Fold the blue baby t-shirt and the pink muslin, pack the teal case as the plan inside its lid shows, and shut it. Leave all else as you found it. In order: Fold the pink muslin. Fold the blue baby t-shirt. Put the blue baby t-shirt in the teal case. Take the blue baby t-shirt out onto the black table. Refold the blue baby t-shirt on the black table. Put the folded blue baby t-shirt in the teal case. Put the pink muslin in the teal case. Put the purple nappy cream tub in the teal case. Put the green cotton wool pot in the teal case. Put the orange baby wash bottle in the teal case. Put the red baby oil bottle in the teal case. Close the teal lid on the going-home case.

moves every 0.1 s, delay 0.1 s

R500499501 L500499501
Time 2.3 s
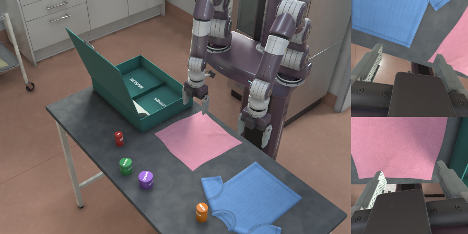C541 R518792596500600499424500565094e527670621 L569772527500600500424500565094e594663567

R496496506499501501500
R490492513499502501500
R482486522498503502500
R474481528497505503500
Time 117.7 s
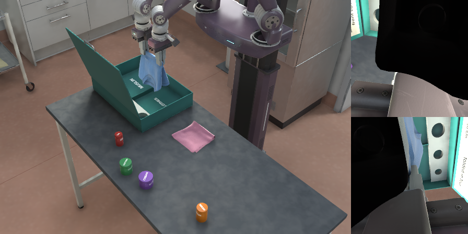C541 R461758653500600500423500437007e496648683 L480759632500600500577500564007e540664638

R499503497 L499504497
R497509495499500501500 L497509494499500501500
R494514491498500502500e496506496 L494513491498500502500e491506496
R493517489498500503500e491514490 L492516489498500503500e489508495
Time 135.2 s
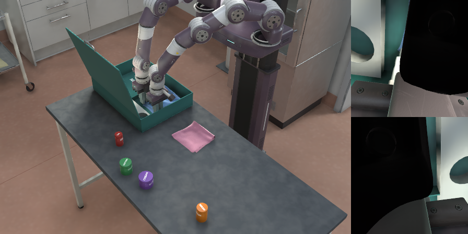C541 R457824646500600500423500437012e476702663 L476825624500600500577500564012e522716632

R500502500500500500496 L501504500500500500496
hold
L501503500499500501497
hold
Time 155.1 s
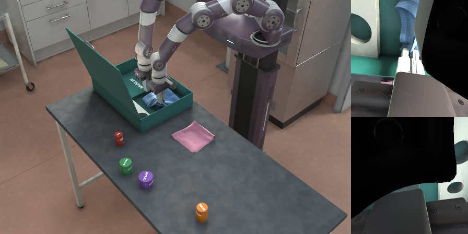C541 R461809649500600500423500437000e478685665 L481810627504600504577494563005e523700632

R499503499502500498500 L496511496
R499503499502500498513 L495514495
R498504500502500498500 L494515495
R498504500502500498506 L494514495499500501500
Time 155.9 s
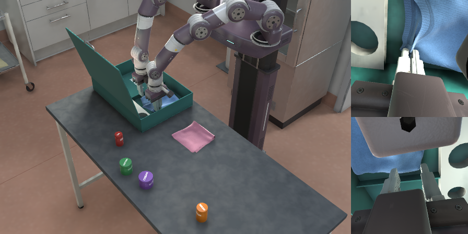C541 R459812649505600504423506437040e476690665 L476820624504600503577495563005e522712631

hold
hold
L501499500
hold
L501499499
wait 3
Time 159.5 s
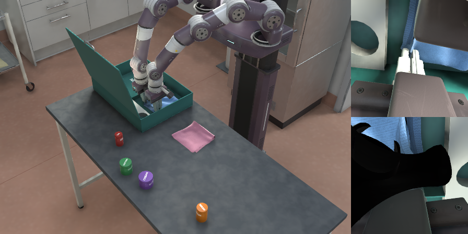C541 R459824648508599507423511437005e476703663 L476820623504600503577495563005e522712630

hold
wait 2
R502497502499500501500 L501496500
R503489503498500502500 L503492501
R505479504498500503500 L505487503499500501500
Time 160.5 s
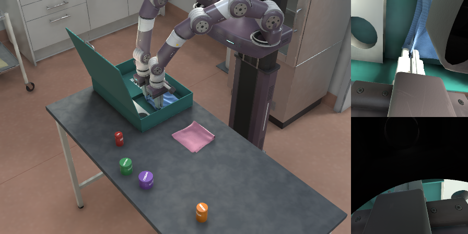C541 R462812650504600503423505437005e477687665 L479812625502600502577497564005e523700632

R507471505499500501500 L510472507500500500500
R507470506500500501500 L510471507499500501500
R508470506500500501500 L511470508
R508470505499500501500 L512470508
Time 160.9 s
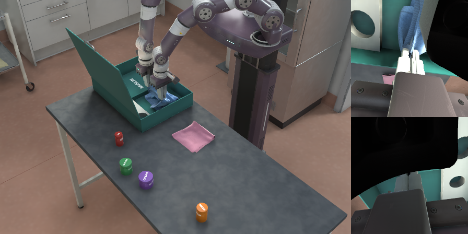C541 R464799652502600501423502437005e481674667 L483801628501600501577499564005e527687635

R508470505499500501500 L511470507500500500500
R506470505 L510470506
R505470503500500501500 L507469505499500500500
R503469502 L505468504
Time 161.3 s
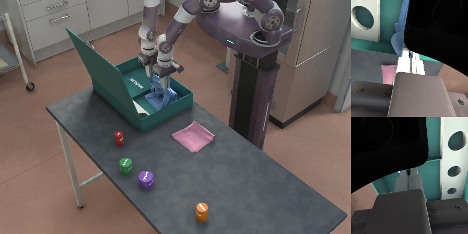C541 R467787654500600500423500437005e486663672 L486788631500600500577500564005e532675637

R503468502 L504468502
R502468501 L503468501
R502468501 L503468501
R502468501 L502468501
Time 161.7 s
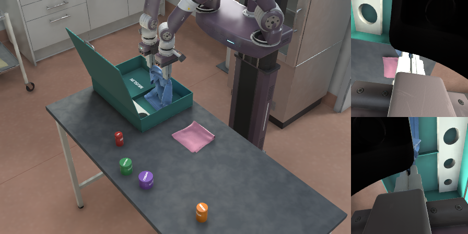C541 R467774655499600500423499437005e491652677 L487775632500600500577501564005e537666638

R502467501 L502467501
R502468501 L503468501
R502469500 L503469501
R502475500 L502475501
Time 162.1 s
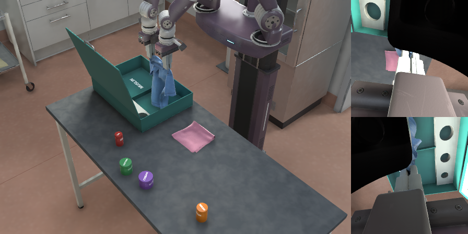C541 R468760655499600500423499437005e498644682 L488761632500600500577500564005e542658638

R502483501 L502483501
R501491500 L501491500
hold
R501499500
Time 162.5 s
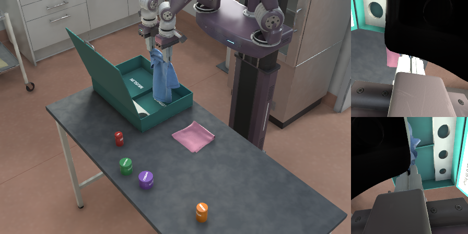C541 R468754655500600500423500437005e500642684 L488755632500600500577500564005e544656639

hold
hold
hold
hold
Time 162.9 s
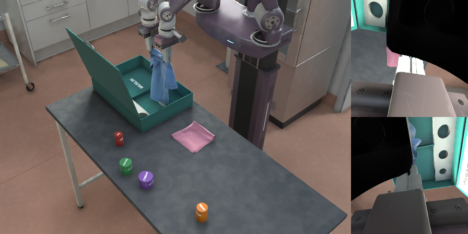C541 R468754655500600500423500437005e500642684 L488755632500600500577500564005e544656639

L502499500
R501495500e499496499 L501495500e501498500
R501489500e499489499 L501488500e501491500
R501481500e499482499 L501481500e500482499
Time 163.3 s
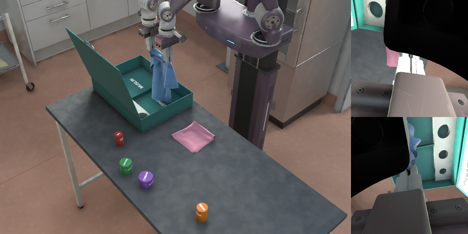C541 R468753655500600500423500437005e500640684 L488754632500600500577500564005e544654639

R501475501e500477500 L502475500e500477499
R501470501e502474502 L502470500e501474500
R502472500e501475501 L501471501e501475500
R502474500e500476500 L502474501e500476500
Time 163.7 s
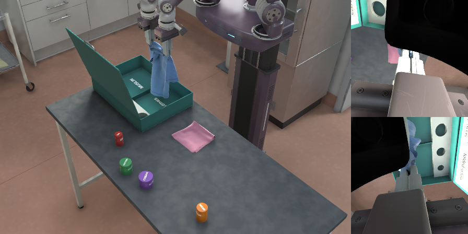C541 R468742655500600500423500437005e500629685 L488743632500600500577500564005e545643639

R501476500e499477500 L502477500e499477499
R501477500e499478500 L501477499e499478499
R501477500e499478500 L501477500e499479499
R501480500e498480498 L501480500e499480499
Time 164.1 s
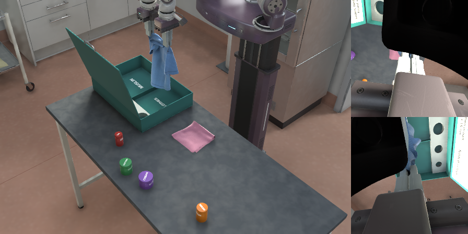C541 R468732655500600500423500437005e500619685 L488733632500600500577500564005e545634639

R502486501e496484497 L502487501e497484499
hold
R501498500
hold
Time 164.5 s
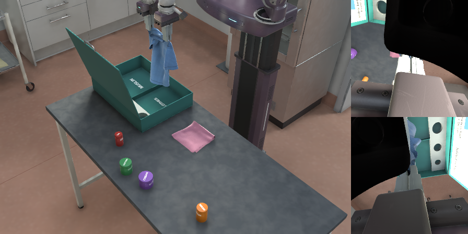C541 R468728655500600500423500437005e499615684 L488729633500600500577500564005e544630639

hold
L502498500
hold
hold
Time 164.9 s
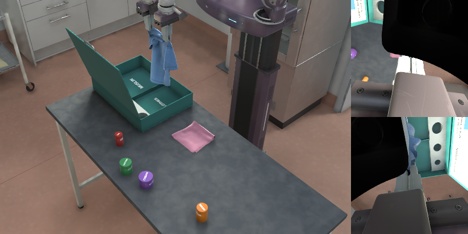C541 R468728655500600500423500437005e500615684 L488729633500600500577500564005e544630639

L501499500
hold
hold
hold
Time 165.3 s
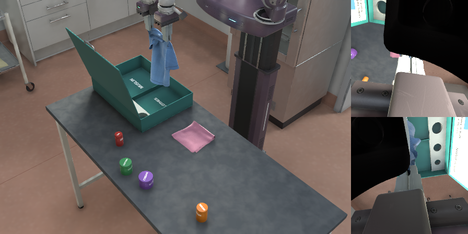C541 R468728655500600500423500437005e499615684 L488729632500600500577500564005e544630639

hold
hold
hold
hold
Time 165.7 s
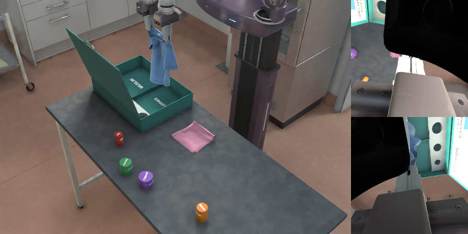C541 R468728655500600500423500437005e500615684 L488729632500600500577500564005e544630639

hold
hold
hold
hold
hold
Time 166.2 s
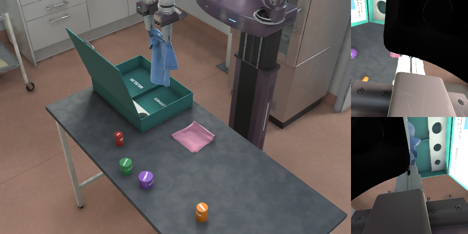C541 R468728655500600500423500437005e500615684 L488729632500600500577500564005e544630639

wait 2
B500504500
B501511500
B503519500
B504527500
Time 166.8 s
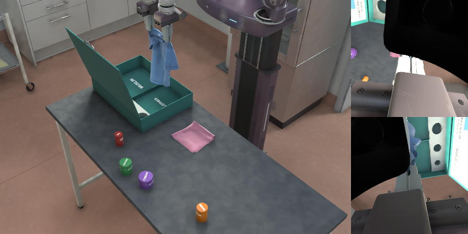C541 R469728654500600500423500437005e502615680 L489729631500600499577500564005e546630635

B504534500
B505542500
B506548500
B507554500
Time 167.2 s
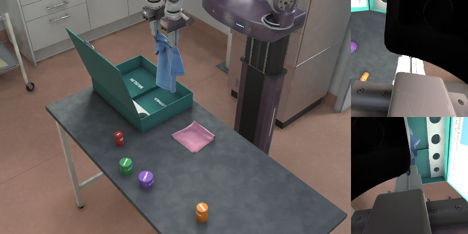C541 R478728640500600500423500437005e511615666 L498729617500600500577500564005e555630621

B507558500
B507563500
B508567501
B509570501
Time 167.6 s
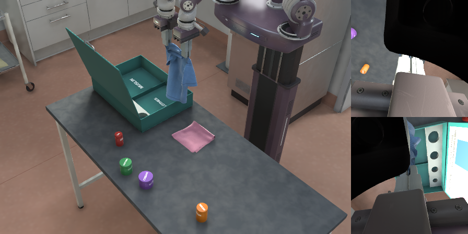C541 R491728619500600500423500437005e525615644 L511729596500600500577500564005e570630598

B509572500
B509573500
B509573500
B509573500
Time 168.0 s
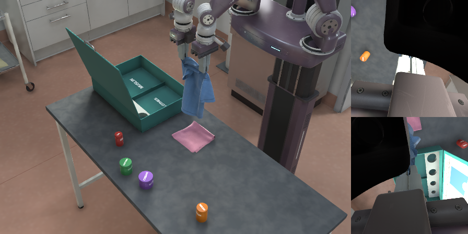C541 R508728592500600500423500437005e542615618 L528729569500600500577500564005e586630572

B509571500
B508568501
B508565501
B507561500
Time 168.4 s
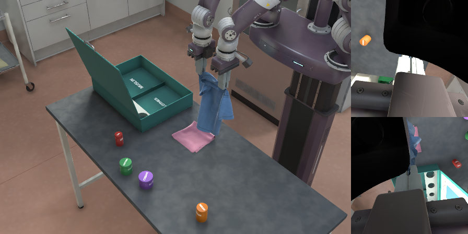C541 R524728567500600500423500436005e557615593 L544729544500600500577500564005e602630548

B507555500
B506550500
B505543500
B504536500
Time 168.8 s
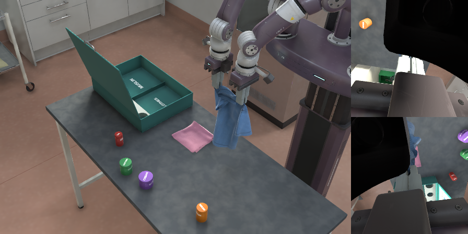C541 R537728547500600500423500436005e569615575 L557729525500600500577500564005e614630530

B504529500
B503522500
B502514500
hold
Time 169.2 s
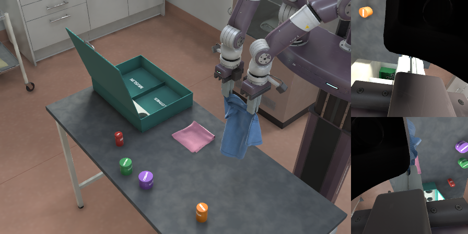C541 R543728538500600500423500436005e574615567 L563729515500600500577500564005e619630521

hold
hold
hold
hold
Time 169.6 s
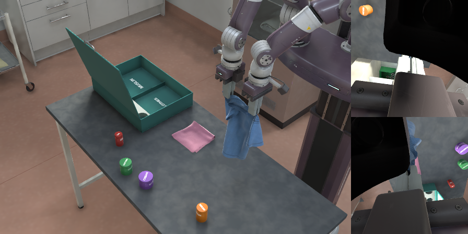C541 R543728538500600500423500436005e574615567 L563729515500600500577500564005e619630521

hold
hold
hold
hold
